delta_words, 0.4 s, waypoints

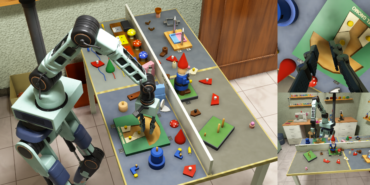R 19 1344 1161, 0 100 -1, -93 0 36, 28. Base. Camera 1441, -1 69 72, 100 2 0

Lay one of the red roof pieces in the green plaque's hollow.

R right 66 up 8 near 59 cw 25
